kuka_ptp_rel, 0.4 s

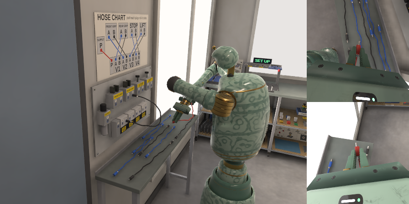R joints 128 59 -141 135 -161 113 -73, 407 -395 122, 26 -58 -77, -92 -39 -1, 12. L joints 111 -14 -114 93 -132 128 -56, 405 4 121, 25 59 -77, 92 -39 0, 12. Torso joints 282. Base. Camera -84 1472 773, 38 -86 -32, -91 -41 3

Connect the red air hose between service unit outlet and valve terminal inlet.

R: PTP_REL {A1 0.07, A2 0.38, A3 -0.17, A4 -0.02, A5 -0.14, A6 -0.23, A7 -0.15}
R: GRIP(0.1)
L: PTP_REL {A1 0.07, A2 -0.51, A3 -0.14, A4 -0.55, A5 0.21, A6 0.21, A7 -0.36}
L: GRIP(0.1)
SET_base({forward -9.9, left 63.9, turn_left 0.10})
